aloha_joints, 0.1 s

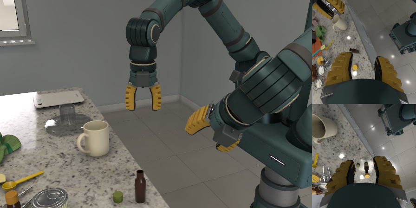R joints -10 36 14 89 -29 67 -30, 566 -50 207, 0 0 -100, -91 41 0, 43. L joints 12 20 1 104 26 60 24, 521 192 221, 6 -68 -73, -75 45 -48, 50. Torso joints 151. Camera 851 638 500, -40 -84 -36, -91 42 1
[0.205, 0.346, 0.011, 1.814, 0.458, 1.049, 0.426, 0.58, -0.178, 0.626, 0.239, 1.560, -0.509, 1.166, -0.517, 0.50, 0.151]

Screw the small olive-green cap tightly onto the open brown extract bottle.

[0.250, 0.372, 0.024, 1.868, 0.595, 0.985, 0.404, 0.56, -0.170, 0.710, 0.265, 1.492, -0.541, 1.157, -0.652, 0.48, 0.151]
